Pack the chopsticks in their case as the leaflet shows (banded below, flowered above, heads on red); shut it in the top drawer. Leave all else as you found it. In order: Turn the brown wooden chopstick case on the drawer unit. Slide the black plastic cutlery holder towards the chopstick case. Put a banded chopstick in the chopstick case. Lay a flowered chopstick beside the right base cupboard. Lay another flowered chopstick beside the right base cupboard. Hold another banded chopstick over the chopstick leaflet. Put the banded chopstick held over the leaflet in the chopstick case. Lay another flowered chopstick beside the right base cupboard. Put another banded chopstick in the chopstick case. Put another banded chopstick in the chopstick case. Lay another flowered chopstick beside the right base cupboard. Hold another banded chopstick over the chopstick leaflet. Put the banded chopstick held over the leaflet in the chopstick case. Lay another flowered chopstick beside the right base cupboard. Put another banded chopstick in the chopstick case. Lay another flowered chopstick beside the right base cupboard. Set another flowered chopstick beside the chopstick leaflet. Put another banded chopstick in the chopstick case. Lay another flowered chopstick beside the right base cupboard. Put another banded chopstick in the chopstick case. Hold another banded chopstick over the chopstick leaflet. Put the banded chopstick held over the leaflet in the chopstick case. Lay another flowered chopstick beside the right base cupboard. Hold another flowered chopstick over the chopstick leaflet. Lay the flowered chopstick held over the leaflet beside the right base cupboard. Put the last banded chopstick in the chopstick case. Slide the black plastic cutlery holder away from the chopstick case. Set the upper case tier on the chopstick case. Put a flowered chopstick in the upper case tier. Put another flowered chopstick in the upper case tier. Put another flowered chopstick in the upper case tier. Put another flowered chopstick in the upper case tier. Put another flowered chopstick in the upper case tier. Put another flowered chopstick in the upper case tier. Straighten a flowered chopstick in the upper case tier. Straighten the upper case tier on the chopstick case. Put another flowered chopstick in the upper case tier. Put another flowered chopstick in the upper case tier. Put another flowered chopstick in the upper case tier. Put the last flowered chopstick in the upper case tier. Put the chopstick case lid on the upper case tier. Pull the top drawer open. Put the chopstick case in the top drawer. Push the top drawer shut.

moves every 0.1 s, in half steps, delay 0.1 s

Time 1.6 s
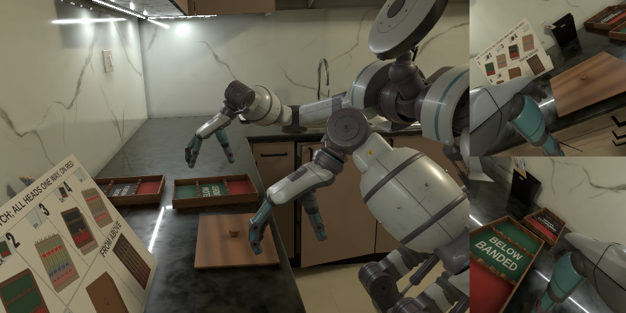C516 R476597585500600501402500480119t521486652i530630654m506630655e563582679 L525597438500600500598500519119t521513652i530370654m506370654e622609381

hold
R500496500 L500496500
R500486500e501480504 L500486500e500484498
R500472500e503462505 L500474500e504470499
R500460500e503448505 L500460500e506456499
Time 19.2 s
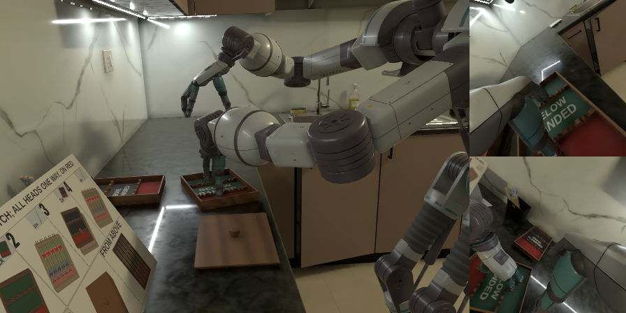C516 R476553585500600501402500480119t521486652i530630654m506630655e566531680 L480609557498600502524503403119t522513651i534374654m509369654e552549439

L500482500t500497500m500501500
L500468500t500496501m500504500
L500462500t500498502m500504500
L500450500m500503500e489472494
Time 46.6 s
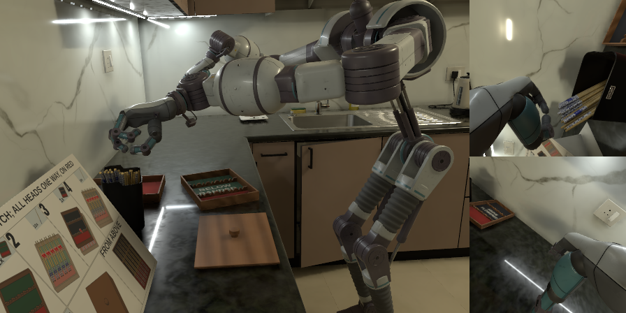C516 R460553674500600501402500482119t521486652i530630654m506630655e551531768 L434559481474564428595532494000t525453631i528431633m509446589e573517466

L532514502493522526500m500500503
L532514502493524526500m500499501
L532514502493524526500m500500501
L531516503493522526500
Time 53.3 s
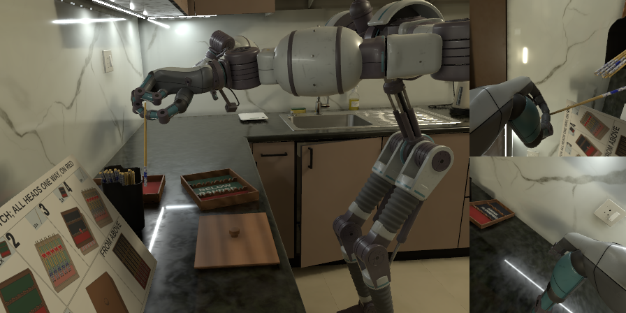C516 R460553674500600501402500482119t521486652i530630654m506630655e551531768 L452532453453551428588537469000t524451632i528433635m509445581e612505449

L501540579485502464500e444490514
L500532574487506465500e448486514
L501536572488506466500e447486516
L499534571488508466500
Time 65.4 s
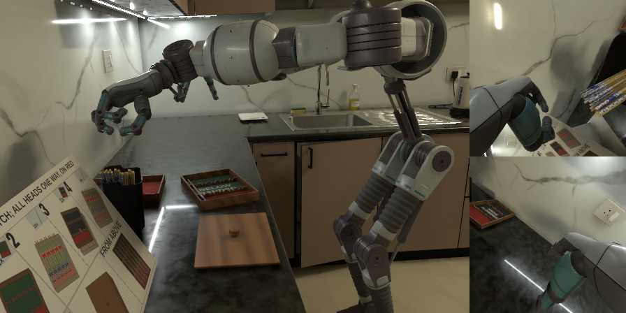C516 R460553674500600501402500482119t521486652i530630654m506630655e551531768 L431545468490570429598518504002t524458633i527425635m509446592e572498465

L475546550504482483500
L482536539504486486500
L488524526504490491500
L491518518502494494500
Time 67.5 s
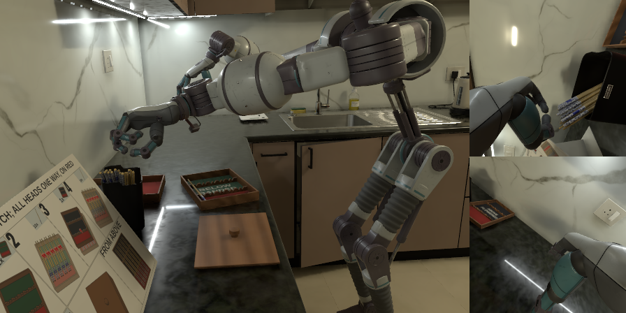C516 R460553674500600501402500482119t521486652i530630654m506630655e551531768 L433560481467562428592537489000t525454632i527428634m509447590e575508463

L523516501493522526500
L523516501493522526500
L523514501493522526500
L522516500493522526500e543524485
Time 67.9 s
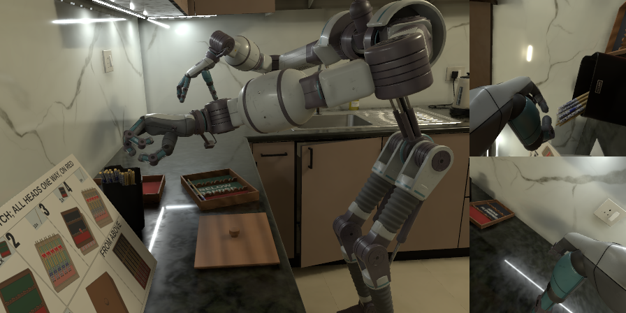C516 R460553674500600501402500482119t521486652i530630654m506630655e551531768 L437562482447550432582552474000t524457633i527426635m509446592e586514458

L522514500494520524500
L517514499494518520500
L506514502
L497512501
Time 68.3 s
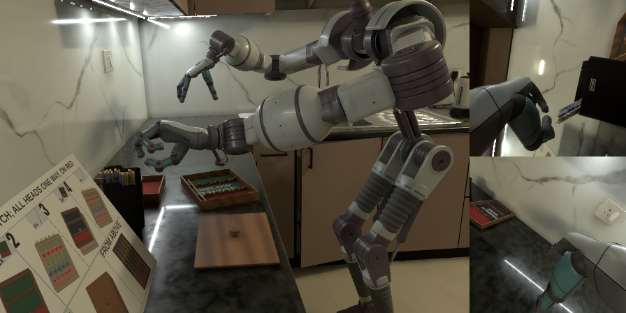C516 R460553674500600501402500482119t521486652i530630654m506630655e551531768 L441564482431538439568562462000t524457633i527426635m509446592e594518456

L491508503499502502500
L494508501
L497506501
L498502499
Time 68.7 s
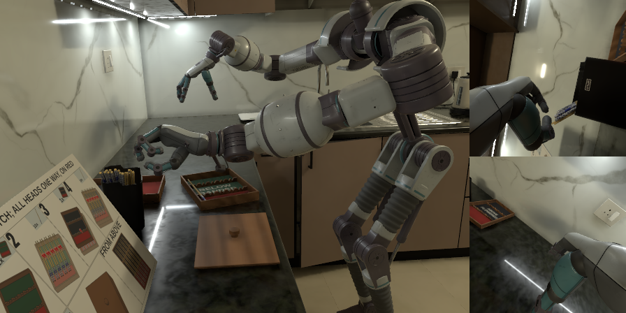C516 R460553674500600501402500482119t521486652i530630654m506630655e551531768 L440566483429536440566563459000t524457633i527426635m509446592e593520456

hold
hold
hold
L491520511
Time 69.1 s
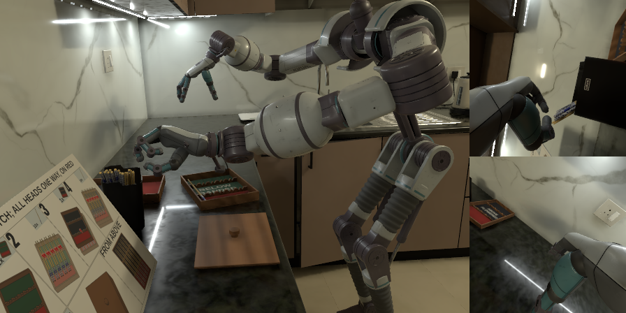C516 R460553674500600501402500482119t521486652i530630654m506630655e551531768 L440566483429536440566563459000t524457633i527426635m509446592e593520456

L481538521
L477544521
L476532508e471514515
L479524496e478506512
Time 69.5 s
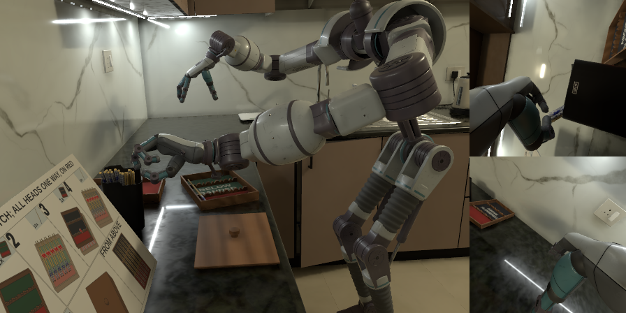C516 R460553674500600501402500482119t521486652i530630654m506630655e551531768 L436573486429536440566563459000t524457633i527426635m509446592e589523459

L484514487
L492508487
hold
hold
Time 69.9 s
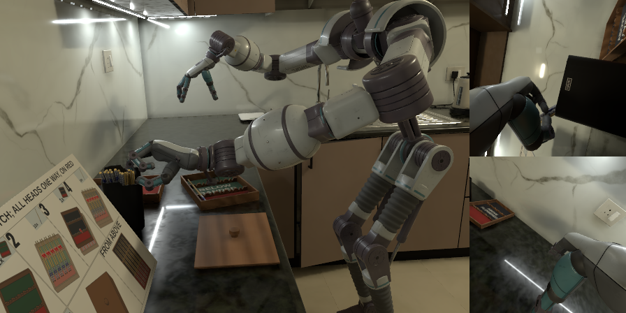C516 R460553674500600501402501482119t521486652i530630654m506630655e551531768 L433576484429536440566563460000t524457633i527426635m509446592e586525461

hold
hold
Lt500497500i500503500
Lt500495500i500504500
Li500504500
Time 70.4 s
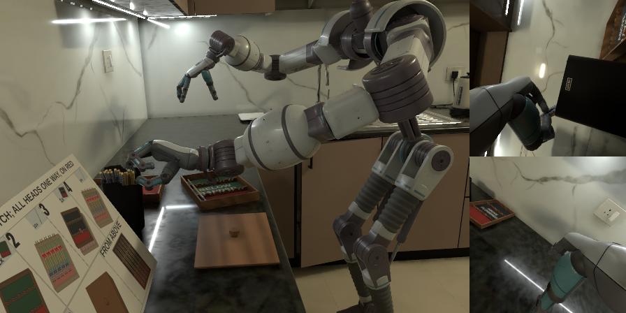C516 R460553674500600501402500482119t521486652i530630654m506630655e551531768 L433576484429536440566563459000t525456633i527428635m509446592e586525461

Lt500496500i501504500
Lt500497500i501504500
Lt500501500i500499500
Lt500499499i500501499m500500499
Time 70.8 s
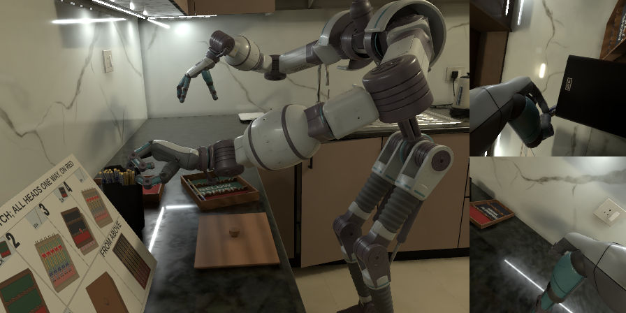C516 R460553674500600501402500482119t521486652i530630654m506630655e551531768 L433576484429536440566563459000t525452634i528431636m509446592e586525461

Lt500498498i500502498m500501496
Li500504499
Lt500497499m500500496
Lm500500496
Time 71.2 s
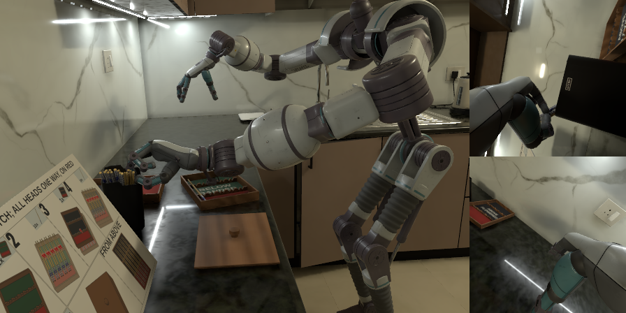C516 R460553674500600501402500482119t521486652i530630654m506630655e551531768 L433576484429536440566563459000t524452633i527431635m509447589e586525461

Lm500500496
Lm500500496
L502496497
L505488489m500499497
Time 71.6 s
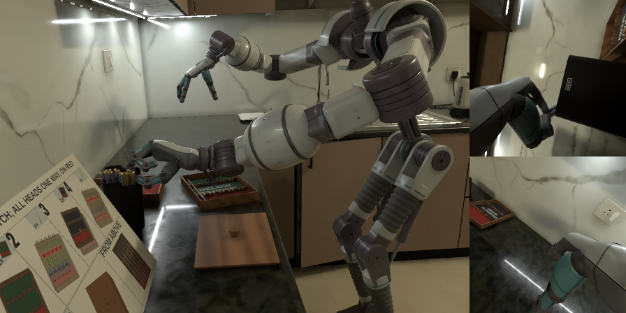C516 R460553674500600501402500482119t521486652i530630654m506630655e551531768 L433576484429536440566563459000t524452633i527431636m509446584e586525461

L506482483
L509480482
L510474478501498498500m500499498
L512464467502496497500
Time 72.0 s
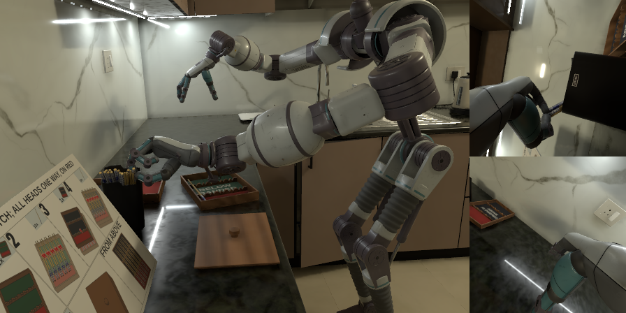C516 R460553674500600501402500482119t521486652i530630654m506630655e551531768 L435572481429536440566563459000t524452633i527432636m509445582e588523459

L516452458503494495500e528466482
L518446450502494494500e532462480
L517448456502494494500e530466484
L513458461502494494500e525474487
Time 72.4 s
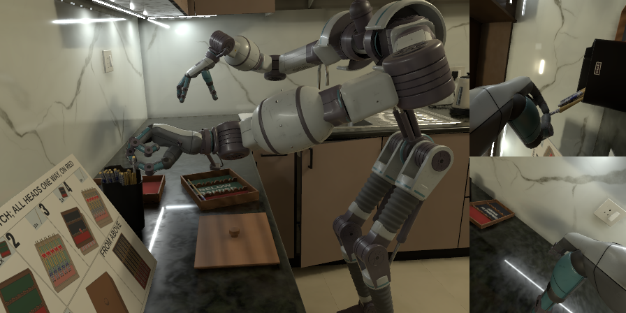C516 R460553674500600501402500482119t521486652i530630654m506630655e551531768 L438562472432539437570561463000t524452633i527432636m509445580e594517456

L510466470502496497500
L507480478502496497500
L504484486
L503490492
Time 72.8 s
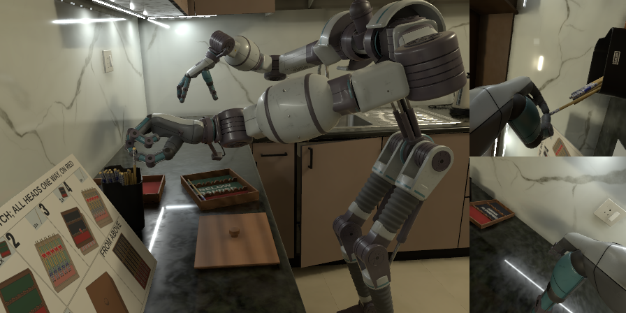C516 R460553674500600501402500482119t521486652i530630654m506630655e551531768 L440556466436542436572560466000t524452633i527432636m509445580e598513454

L503496495
hold
hold
hold
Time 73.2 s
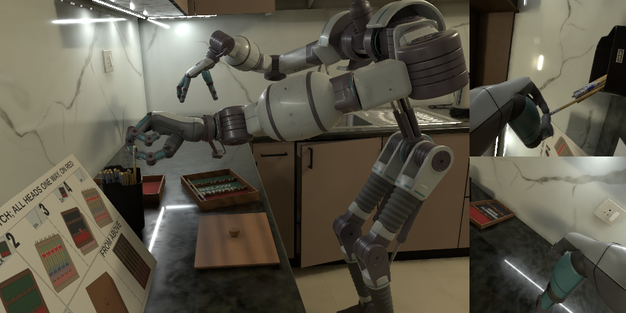C516 R460553674500600501402500482119t521486652i530630654m506630655e551531768 L441556465436542436573560466000t524452633i527432636m509445580e599512453

L506472476500496496500
L515442450503492492500
L521424438504490491500e535454487
L525430440504492491500
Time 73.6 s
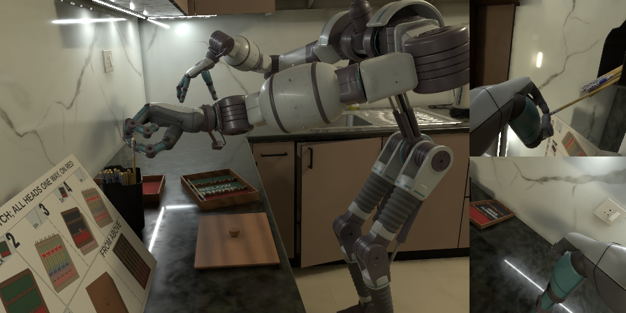C516 R460553674500600501402500482119t521486652i530630654m506630655e551531768 L443548459440545434576558469000t524452633i527432636m509445580e602510452

L521428442503494492500
L519432441
L517442449
L514454457
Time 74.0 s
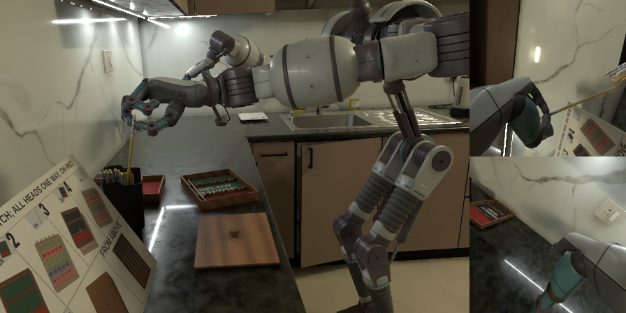C516 R460553674500600501402500482119t521486652i530630654m506630655e551531768 L447534446444548433579555473000t524452633i527432636m509445580e609503450

L510466470
L507474478
L506486487
L503492492
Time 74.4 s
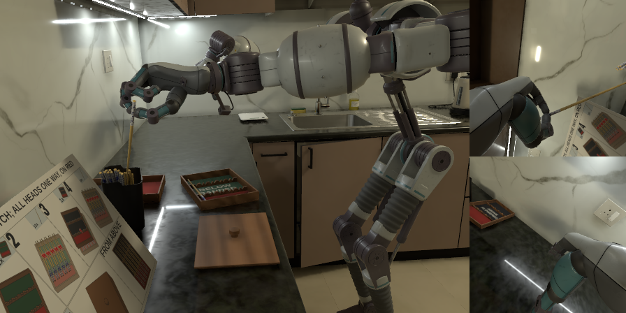C516 R460553674500600501402500482119t521486652i530630654m506630655e551531768 L450527440444548433579555473000t524452633i527432636m509445580e614501449

hold
Li501504498
hold
hold
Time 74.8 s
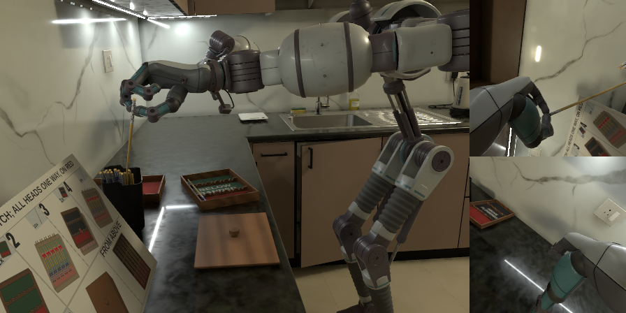C516 R460553674500600501402500482119t521486652i530630654m506630655e551531768 L450527440444548433579555473000t524452633i527432636m509445580e614501449

L523480534510500499500
L547462567520502499500e539480494
L562450585523504498500
L562456588524504496500
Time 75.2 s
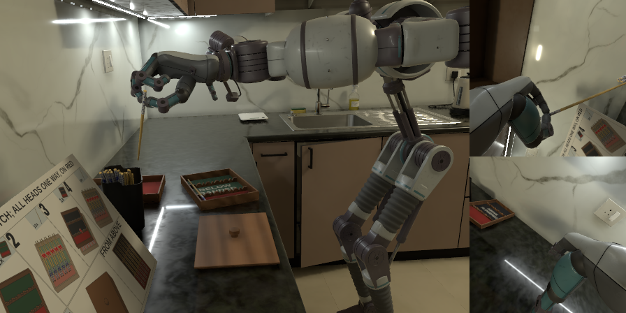C516 R459553674500600501402501482119t521486652i530630654m506630655e551531768 L456522448443554438579557477000t524452633i528432636m509445580e618499448

L558468590525502495500
L554472590525502495500
L553478591525502495500
L553482594526502493500
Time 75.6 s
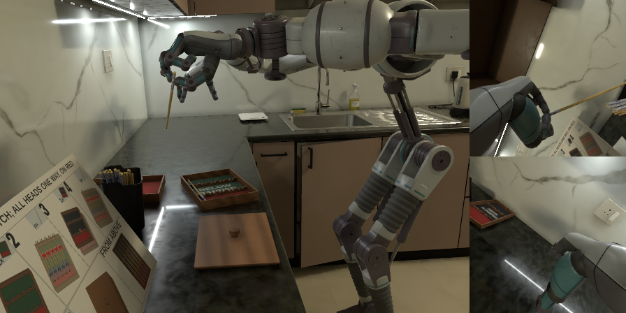C516 R460553674500600501402501482119t521486652i530630654m506630655e551531768 L468516467444565449580558485000t524452633i528432636m509445580e627497448

L552488596524500492500
L551494598524500492500e500486500
L546502599525500490500
L543506599524500489500
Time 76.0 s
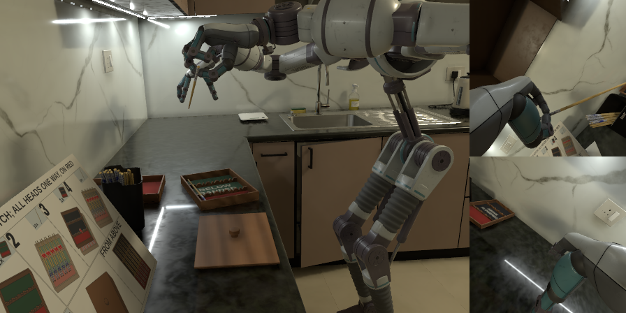C516 R460553674500600501402500482119t521486652i530630654m506630655e551531768 L479514488447575461583556494000t524452633i528432636m509445580e629496448

L542514601524500489500
L540520600522500488500
L538526599522498488500
L534532598520498487500e453486506
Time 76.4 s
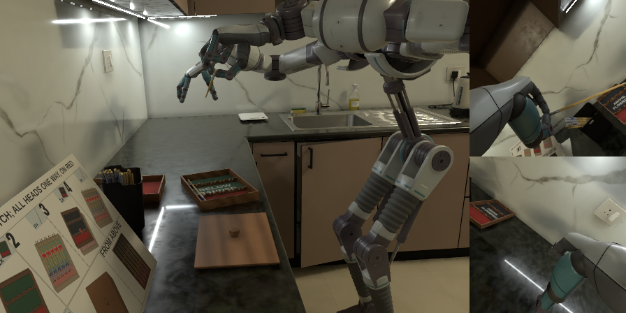C516 R460553674500600501402500482119t521486652i530630654m506630655e551531768 L488517509452584474586550503000t524452633i528432636m509445580e626494448

L531538599520498487500e447484508
L528540597518498488500
L526546596518498488500
L525552595516498486500
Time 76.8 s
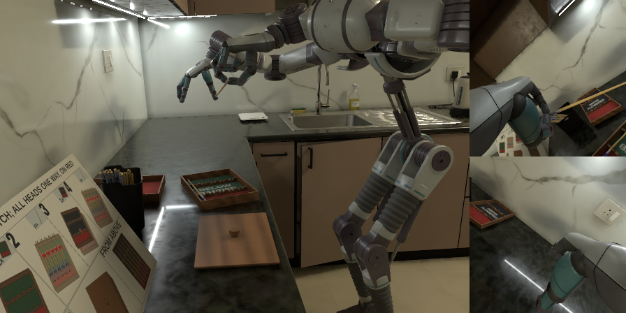C516 R460553674500600501402500482119t521486652i530630654m506630655e551531768 L494525529460590485590542511000t524452633i528432636m509445580e615492449

L521556592516498486500e420498520
L521558590515498488500e421496523
L517560587513498487500
L516562589513498487500
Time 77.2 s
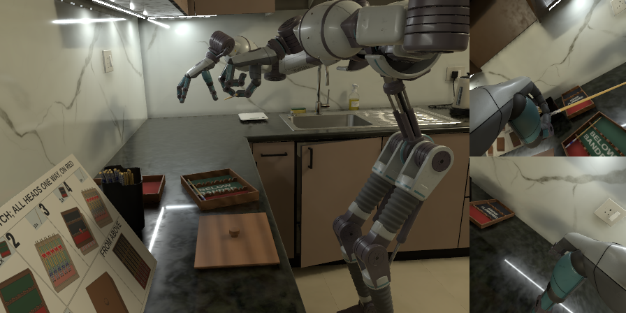C516 R460553674500600501402501482119t521486652i530630654m506630655e551531768 L499537549468595494593533517000t524452633i528432636m509445580e600492453

L516568586510498488500
L512568584510498488500e409522541
L511572583510498488500e409524548
L511574583509498489500e411532549
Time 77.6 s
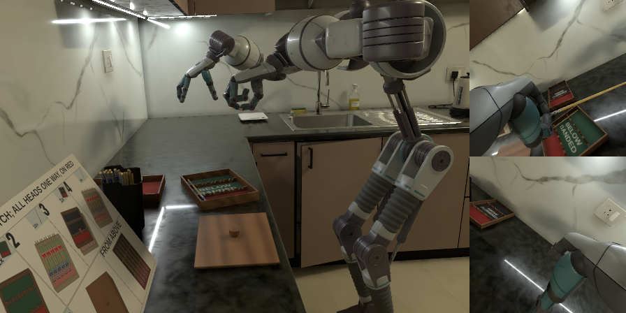C516 R460553674500600501402501482119t521486652i530630654m506630655e551531768 L503551567476597502595523520000t524452633i528432636m509445580e581496460

L510576580509498489500e416542553
L508576579509498489500e421548556
L505578577507498490500e424550563
L505582577507498490500e429552561
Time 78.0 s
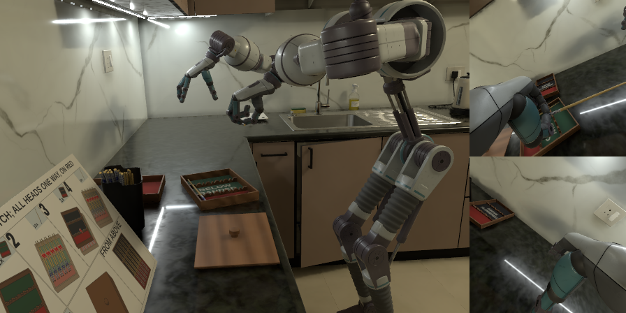C516 R460553674500600501402500482119t521486652i530630654m506630655e551531768 L505567584484598508596514523000t524452633i528432636m509445580e563504471

L506582575507498490500e437558564
L504584574507498490500e443562566
L501582572505498492500e449564567
L501584572505498492500e454564568
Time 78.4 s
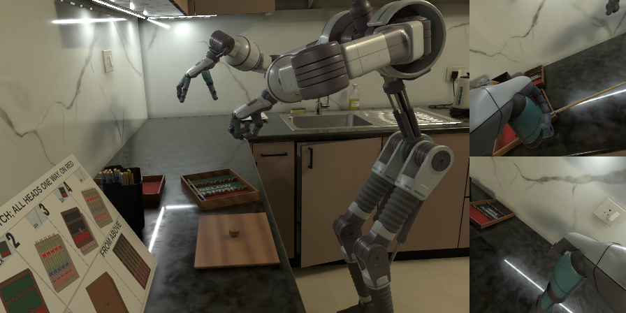C516 R460553674500600501402500482119t521486652i530630654m506630655e551531768 L506585600491599511597506525000t524452633i528432636m509445580e550515484

L502584570505498492500e461564568
L501586565504498493500e469562563
L501584543e485556545
L501576520501500498500e499546523
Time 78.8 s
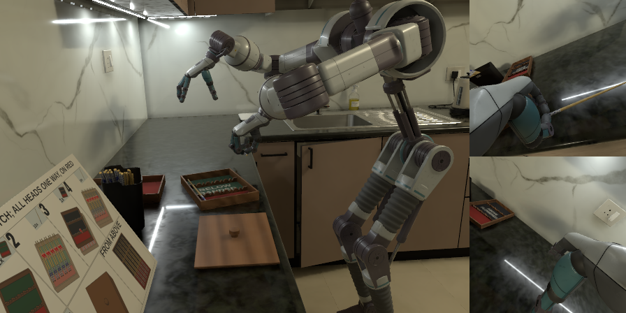C516 R460553674500600501402500482119t521486652i530630654m506630655e551531768 L506603614497599514596499527000t524452633i528432636m509445580e541528498

L502554504e506530506
L501534498e506520502
L500520500e504512500
L500514500e503508499
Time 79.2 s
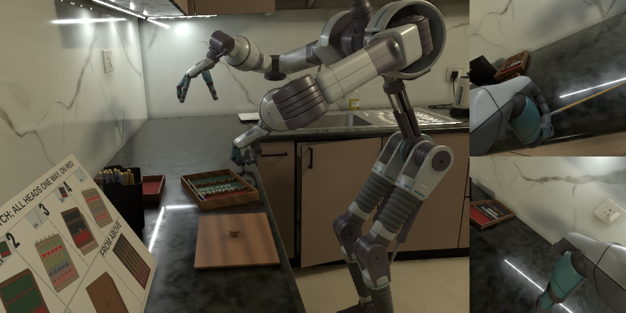C516 R460553674500600501402500482119t521486652i530630654m506630655e551531768 L507613615497599514596499527000t524452633i528432636m509445580e541536501

L500510500e503504499
Le501502498
hold
hold
